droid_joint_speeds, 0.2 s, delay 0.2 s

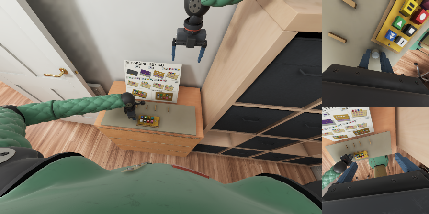R joints 127 30 -126 120 113 -63 74, 637 -60 461, 0 0 -100, 0 -100 0, 110. L joints 40 56 -77 121 51 -79 -11, 527 245 34, 0 0 -100, -97 -24 0, 29. Torso joints 839. Camera 133 10 804, 54 5 -84, 10 -100 0

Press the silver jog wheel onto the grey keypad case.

[0.00, 0.00, 0.00, 0.00, 0.00, 0.00, 0.00, 0.00, 0.01, -0.02, -0.01, -0.01, -0.01, -0.04, 0.01, 0.79, 0.000]
